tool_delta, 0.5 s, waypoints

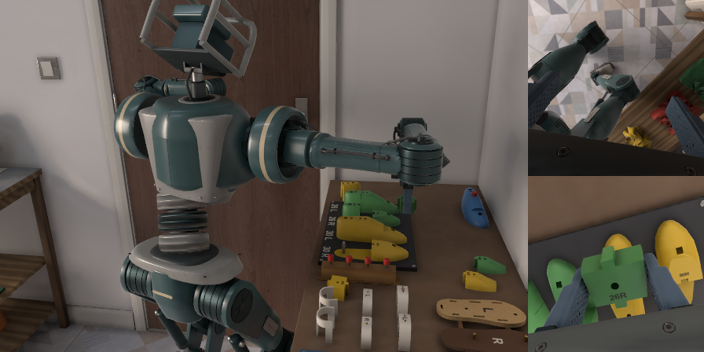R 361 593 1287, -1 100 0, -23 -1 -97, 54. L -159 514 1513, 1 100 0, 97 -1 24, 110. Base. Camera 716, -1 36 93, 100 4 0

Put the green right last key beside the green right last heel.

R394404511501499499487 L500500500 B500500500
